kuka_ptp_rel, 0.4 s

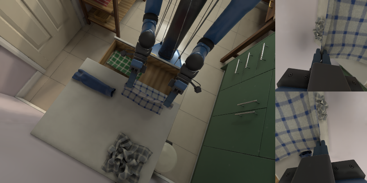R joints -17 11 112 -11 -63 -79, 651 -85 940, 87 8 -48, 48 4 88, 3. L joints -13 10 114 -8 -63 -83, 649 116 940, 88 -8 -48, -47 4 -88, 9. Torso joints 587. Base. Camera 845 3 1521, -30 -6 -95, -45 89 8

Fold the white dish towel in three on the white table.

R: PTP_REL {A1 1.28, A2 4.12, A3 -8.44, A4 1.43, A5 1.61, A6 -0.61}
R: GRIP(4.7)
L: PTP_REL {A1 1.18, A2 4.10, A3 -8.61, A4 1.34, A5 2.22, A6 -0.60}
L: GRIP(5.2)
